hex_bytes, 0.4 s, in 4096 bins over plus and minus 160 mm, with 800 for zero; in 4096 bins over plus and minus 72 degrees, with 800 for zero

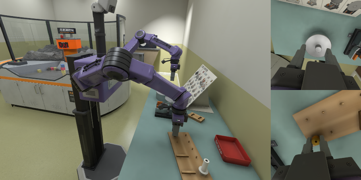R 218 470 543, 1 100 0, -24 0 -97, 23. L 309 326 1018, 0 100 0, -25 0 -97, 56. Base. Camera 507, 1 40 92, 100 -2 0

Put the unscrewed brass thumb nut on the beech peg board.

8057FF7FA7FE7FD800A3880080080080080080066E800800800
